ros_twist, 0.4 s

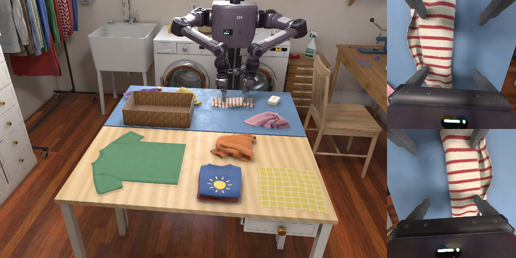R 470 -33 33, 1 14 -99, 100 0 1, 110. L 463 88 35, 0 -13 -99, -100 -1 0, 110. Base. Camera 2268 -43 870, -85 -8 -51, -10 99 0

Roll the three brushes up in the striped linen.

right_twist: {linear: {x: 0.015, y: -0.001, z: -0.020}, angular: {x: 0.00, y: 0.00, z: 0.00}}
right_gripper: {position: 0.110}
left_twist: {linear: {x: 0.018, y: 0.001, z: -0.021}, angular: {x: 0.00, y: 0.00, z: 0.00}}
left_gripper: {position: 0.110}
cmd_vel: {linear: {x: 0.000, y: 0.000}, angular: {z: 0.000}}
